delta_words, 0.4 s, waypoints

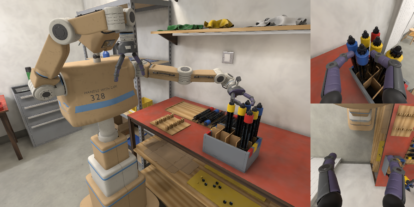R -120 179 770, 0 100 0, 74 0 67, 126, tips 0 -74 146, 0 74 147. L 452 359 807, 9 29 -95, -100 0 -10, 39, tips 0 28 146, 0 -28 146. Base. Camera 1447, -1 39 92, 100 4 0

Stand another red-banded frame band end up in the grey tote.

R right 0 L up 23 away 49 tipnear 1 ccw 3 tipleft 1 close 1t500500500i500500500
